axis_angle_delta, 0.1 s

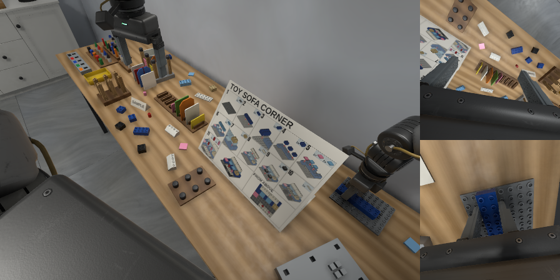R 622 -205 28, 0 0 -100, 93 -36 0, 31. L 457 436 383, 0 0 -100, 0 100 0, 110. Base. Head 30 49. Camera 114 40 650, 57 33 -75, 50 -87 0

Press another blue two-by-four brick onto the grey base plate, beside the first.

right position: 0.0 0.0 -1.1; rotation: 0.20 0.96 0.19 0.6; gripper: 0.0
left position: 0.3 -0.1 -0.1; rotation: 0.40 0.91 0.15 0.2
base: 0.0 0.0 0.0
